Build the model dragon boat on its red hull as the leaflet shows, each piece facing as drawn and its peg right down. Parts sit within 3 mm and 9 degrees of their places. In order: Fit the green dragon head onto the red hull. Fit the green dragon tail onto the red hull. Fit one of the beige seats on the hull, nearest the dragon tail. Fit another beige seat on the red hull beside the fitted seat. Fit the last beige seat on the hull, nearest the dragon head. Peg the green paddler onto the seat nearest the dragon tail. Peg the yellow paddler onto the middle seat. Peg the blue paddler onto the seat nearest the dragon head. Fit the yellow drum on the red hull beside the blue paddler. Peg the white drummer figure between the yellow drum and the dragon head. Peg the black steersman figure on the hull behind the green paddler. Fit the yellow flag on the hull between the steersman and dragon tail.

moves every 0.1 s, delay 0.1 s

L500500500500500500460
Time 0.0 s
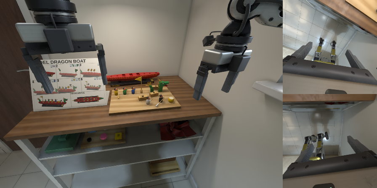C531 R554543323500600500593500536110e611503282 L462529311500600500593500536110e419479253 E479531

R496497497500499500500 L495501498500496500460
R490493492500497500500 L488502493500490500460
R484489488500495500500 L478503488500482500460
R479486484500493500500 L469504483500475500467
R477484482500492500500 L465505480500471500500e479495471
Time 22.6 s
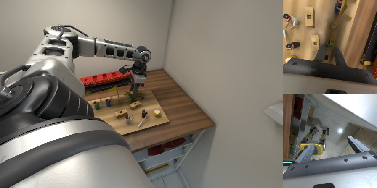C541 R579520226500600500582500443110e577477155 L488600366476597492470500595032e438526344 E552542

L495518499
L497511499
L499505499
hold
hold
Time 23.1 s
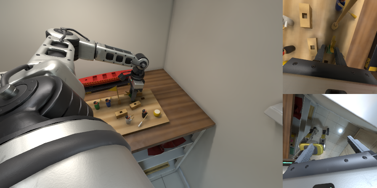C541 R579520226500600500582500443110e577477155 L486607366476597492470501595032e438528344 E552542

L500500500500500500468
hold
hold
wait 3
L500494500
L498486501
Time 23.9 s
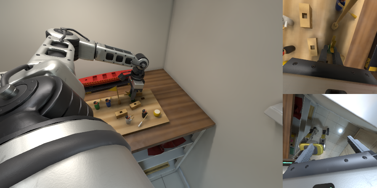C541 R579520226500600500582500443110e577477155 L486607366476597492470501595017e438528344 E552542

L487479503
L474476506
L461479509500499500500
L452484511
L448487512500499501500
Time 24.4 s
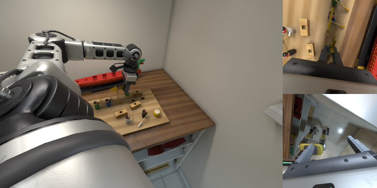C541 R579520226500600500582500443110e577477155 L476597368476597492469500595017e427530338 E552542

L448488512500499501500
L448489512500499501500
L447490513500499501500
L447490513500499501500
L448490512500499501500
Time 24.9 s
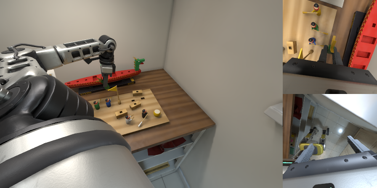C541 R579520226500600500582500443110e577477155 L447590375476597491467501595017e413537326 E552542

L448490512e489498486
L448490513501499500500
L448490513
L448490512500499501500
L447491513500499501500
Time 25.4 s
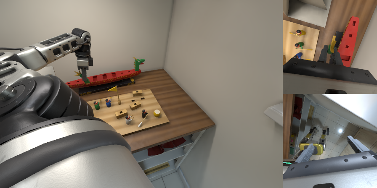C541 R579520226500600500582500443110e577477155 L418585382477597491466500594017e407537319 E552542

L448492513501499501500
L449495513501499501500e506496509
L454499512e510499513
L470508509e508498510
L488514505e504500505
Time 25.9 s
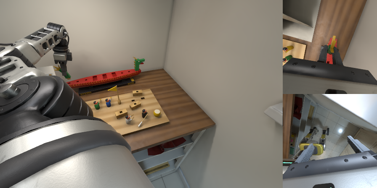C541 R579520226500600500582500443110e577477155 L389581389477597490464501593017e410534322 E552542

L497510502e501501502
hold
L500500500500499500500
hold
hold
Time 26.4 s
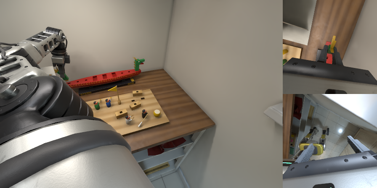C541 R579520226500600500582500443110e577477155 L386586390476597491464500593017e411534324 E552542

hold
L501502501
L501505501
L501506501
L501505501
L501505501
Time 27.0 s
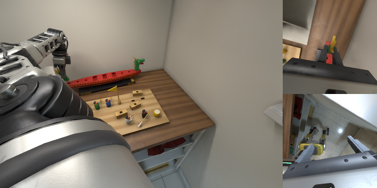C541 R579520226500600500582500443110e577477155 L386587390476597490463500593017e411534324 E552542

L501506501
L500506500
L500505500
L500505500
L500505500
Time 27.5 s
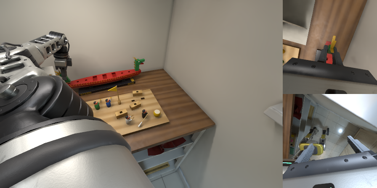C541 R579520226500600500582500443110e577477155 L386590390476597490463500593017e411535324 E552542

L501506501500501499500
L501507501
L501505501
L501503500
hold
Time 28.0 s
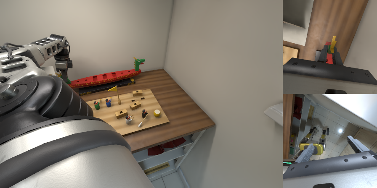C541 R579520226500600500582500443110e577477155 L386593390476597490464500593017e412535325 E552542

hold
L500500501500500500500
hold
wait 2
L500500500
hold
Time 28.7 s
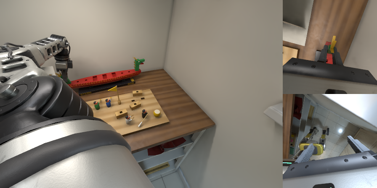C541 R579520226500600500582500443110e577477155 L386593390476597491464500593017e412535325 E552542

hold
hold
hold
L500500500500500500515
hold
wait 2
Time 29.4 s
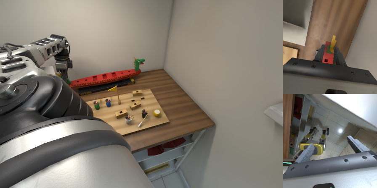C541 R579520226500600500582500443110e577477155 L386593390476597491464500593032e411535324 E552542

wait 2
L502493501
L506485501
L514476501500498499500
L522473500500495499500
L535482499501489499500
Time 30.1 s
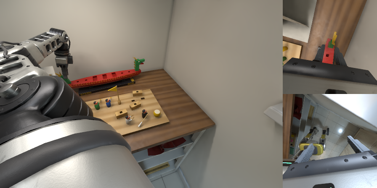C541 R579520226500600500582500443110e577477155 L390585391477597490462500592032e411534324 E552542

L546494497502484499500
L551502496501481499500
L552505495501481498540e504504504
L553506496501481498540e506503506
L553506496500480498540e509501509
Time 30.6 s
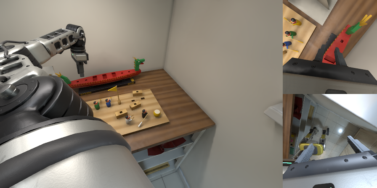C541 R579520226500600500582500443110e577477155 L416583389483598487435499576047e412534325 E552542

L553507496500480498518
L552507496500481499500
L551506495500481499500
L552506495500481499500
L552506496499481499500
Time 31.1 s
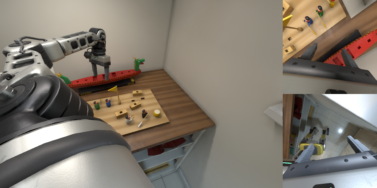C541 R579520226500600500582500443110e577477155 L445587386490598482412500547080e417533331 E552542

L551506496499480499500
L551506496499480500500
L551507496498481500500
L552508496498481500500
L551509496498481500500
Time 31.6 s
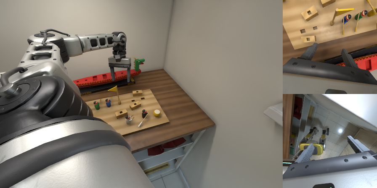C541 R579520226500600500582500443110e577477155 L474591384498597477401500512080e429529339 E552542

L547512496498483500500
L541515497498485500500
L525517497499491500500
L508517497
L500510498
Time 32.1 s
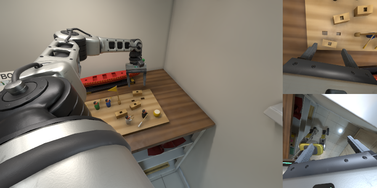C541 R579520226500600500582500443110e576477155 L494599381503597474401499487080e443529346 E552542

hold
L500500500
hold
Re500500501 L500501500e501496500
L500505499
L501509498
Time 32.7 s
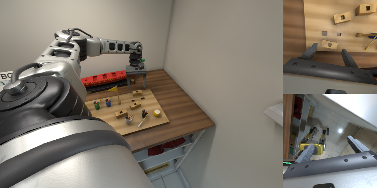C541 R579520226500600500582500443110e577477155 L494601381503597474401500487080e443529346 E552542

L501515496500499500500
L501518496
L500515496
L500510497
L500505499
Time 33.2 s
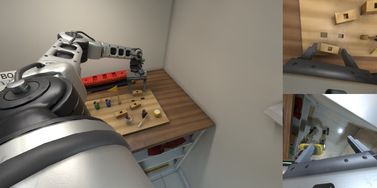C541 R579520226500600500582500443110e577477155 L494608379504597474401500486080e444531346 E552542

hold
hold
L500500500500500500460
L500500500500500500460
L500500500500500500460
L500500500500500500490
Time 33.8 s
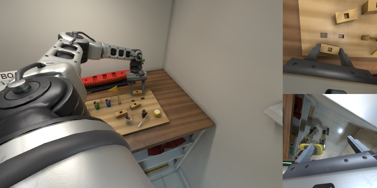C541 R579520226500600500582500443110e577477155 L494609379504597474401500486058e444531346 E552542

L500500500500500500490
L500500500500500500490
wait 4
L500494500
L498487501500501500500
L489479504501505500500
L478475508502510500500
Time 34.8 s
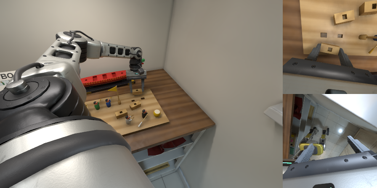C541 R579520226500600500582500443110e577477155 L494605379503597475401500488058e443530346 E552542

L465477512502518500500
L456481515502525500500
L452486517502527500500
L451489518502527500500
L451490518501528500500
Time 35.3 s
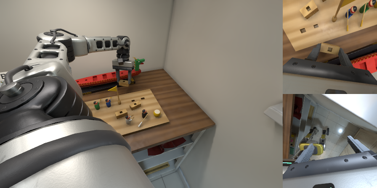C541 R579520226500600500582500443110e577477155 L472595387495598479404501528058e433529342 E552542

L451491518501528501500
L451491518501528501500
L450491518500528502500
L450492518499528502500
L451494518498528502500
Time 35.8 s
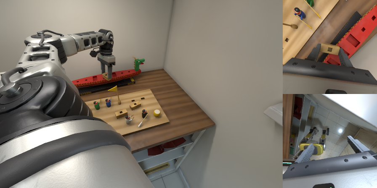C541 R579520226500600500582500443110e577477155 L447590396485598485428499569058e427530338 E552542

L453498517498526503500
L458502516499523503500
L473509511499514502500
L490513505
L498510501
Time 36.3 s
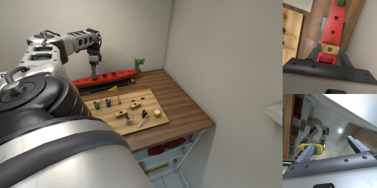C541 R579520226500600500582500443110e577477155 L424591405476597490463500593058e428530339 E552542

hold
hold
hold
L501500501
L502502500
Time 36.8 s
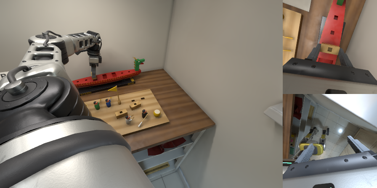C541 R579520226500600500582500443110e577477155 L423593405476597490463500593058e429530339 E552542

L502505500500501500500
L501506500
L501505500
L501505500
L500505500
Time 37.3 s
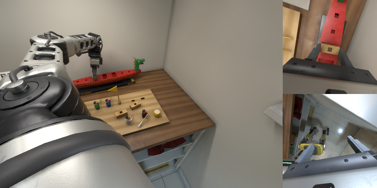C541 R579520226500600500582500443110e577477155 L424595405476597490464500593058e429531339 E552542

L500506500
L501506500
L501505500
L501504500
hold
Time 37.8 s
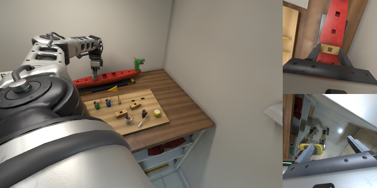C541 R579520226500600500582500443110e577477155 L424598405475596490464500593058e430531340 E552542

L500501501500500499500
hold
hold
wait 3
L500500500
hold
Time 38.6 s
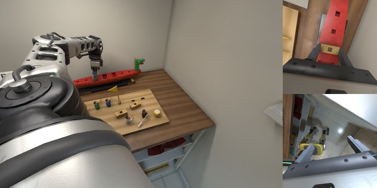C541 R579520226500600500582500443110e577477155 L424598405476597491464500593058e430531340 E552542

L500500500500500500515
hold
hold
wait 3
L502493501
L506486501
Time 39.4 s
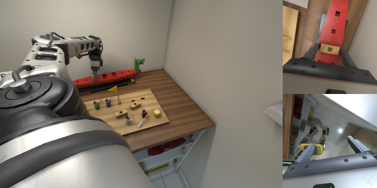C541 R579520226500600500582500443110e577477155 L424598405476597491464500593073e429531339 E552542

L520484496501499499500
L533486490502498498500
L543492486502497497500
L548498484502497496475
L549502483502497496500
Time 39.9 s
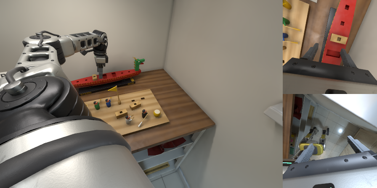C541 R579520226500600500582500443110e577477155 L437591401479597492461499592073e426530337 E552542

L548504481502496496500
L547504478501496495500
L545503475501497495500
L542503470502497496500
L539502466502497496500
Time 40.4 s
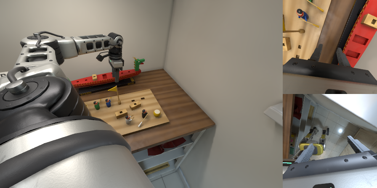C541 R579520226500600500582500443110e577477155 L464593390487599495456498590048e425530337 E552542

L535501462502496495500
L531501460501496495500
L529502458501497496500
L528503457501497496500
L526507460501496496500
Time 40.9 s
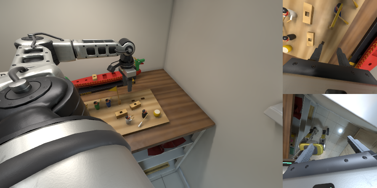C541 R579520226500600500582500443110e577477155 L483594368495600499450498587048e423531335 E552542

L522511465501497496500
L514515479
L505516493
L501511499
hold
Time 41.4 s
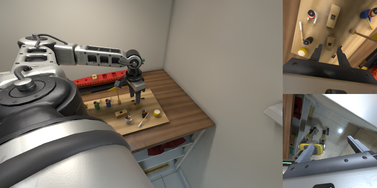C541 R579520226500600500582500443110e577477155 L492599354499600500447499584048e424531336 E552542

hold
hold
L499505501
L499511500
L500516500
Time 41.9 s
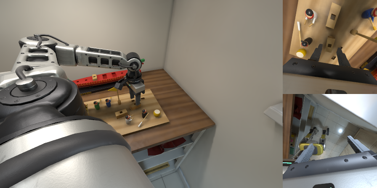C541 R579520226500600500582500443110e577477155 L492602354500600500447500585048e424531336 E552542

L500518500
L500515500
L500510500500500499500
L500505500
hold
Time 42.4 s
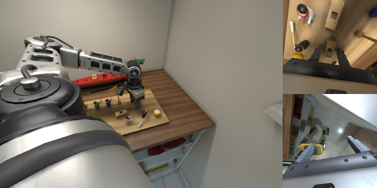C541 R579520226500600500582500443110e577477155 L492610354500600500447500585048e426532337 E552542

hold
L500500500500500500460
L500500500500500500460
L500500500500500500460
L500500500500500500475
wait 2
L500493500
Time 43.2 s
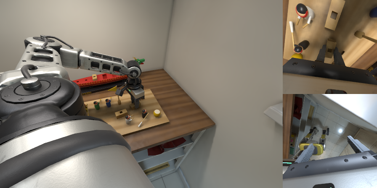C541 R579520226500600500582500443110e577477155 L492610354500600500446500584025e425532337 E552542

L498487502500501500500
L490483510500508500500
L481482520500517500500
L475483527500524500500
L471486531500528501500
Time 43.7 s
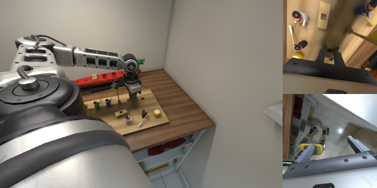C541 R579520226500600500582500443110e577477155 L488603358501600500458500591025e421531334 E552542

L469488533500530501500
L469489533500531500500
L469490532500531500500
L469491532500531500500
L469491533500531500500
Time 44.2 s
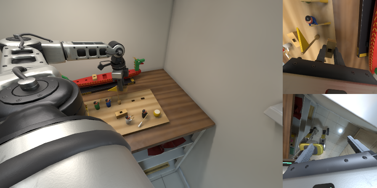C541 R579520226500600500582500443110e577477155 L471596376500600499513501599025e417530330 E552542

L469490533501531500500
L469491533501531500500
L469491533500531501500
L469492533500531501500
L469494533501531500500
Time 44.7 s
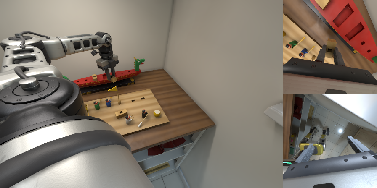C541 R579520226500600500582500443110e577477155 L454591394500600499566500575025e419529332 E552542

L470497533501529500500
L472501530500526501500
L482508519500516501500
L493513509
L498510503501501501500
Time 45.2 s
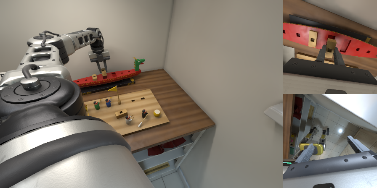C541 R579520226500600500582500443110e577477155 L439591410500600499593500537025e429531339 E552542

hold
hold
hold
L501501499
L501503499500500499500
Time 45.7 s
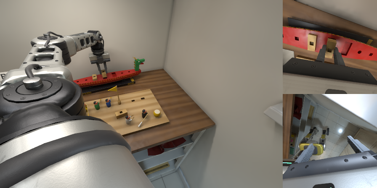C541 R579520226500600500582500443110e577477155 L438593411500600500593500536025e430531340 E552542

L501505500
L501506500
L501506500
L500505500
L500505500
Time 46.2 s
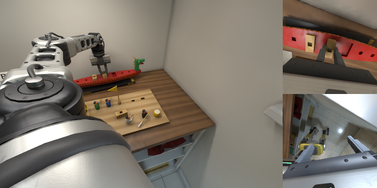C541 R579520226500600500582500443110e577477155 L439596410500600500593500536025e430532340 E552542

L500506500
L500506500
L500504500
L500502500
hold
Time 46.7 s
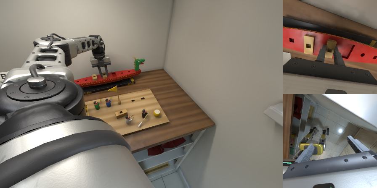C541 R579520226500600500582500443110e577477155 L439599411500600500593500536025e430532340 E552542

hold
L500501500500500500515
hold
hold
hold
hold
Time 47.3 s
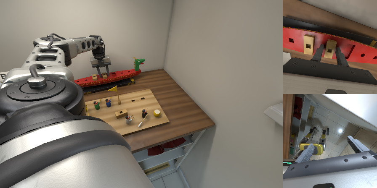C541 R579520226500600500582500443110e577477155 L439599410500600500593500536040e430532340 E552542

hold
L500491500
L503482499500499500500
L519482493499491502500
L537487487498481505500
L548493484498475507500
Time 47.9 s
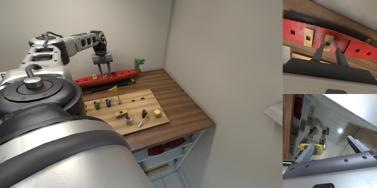C541 R579520226500600500582500443110e577477155 L442593409499600499591501542040e429531339 E552542

L551499482498473507508
L550501481499472507500
L549502479499471508500
L545503472500471509500
L540503465501472509500
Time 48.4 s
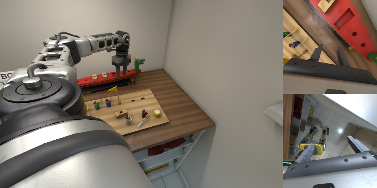C541 R579520226500600500582500443110e577477155 L469592399487599493558513580048e436532343 E552542

L529502457502472509500
L519501450502471509500
L508500446503472510500
L499500444504472510500
L494501444504472510500
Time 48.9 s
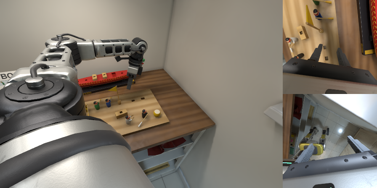C541 R579520226500600500582500443110e577477155 L483593371473595487501514599048e437533343 E552542

L492502444504473511500
L492505446505474511500
L493509451505477510500
L493514469502486506500
L495517486
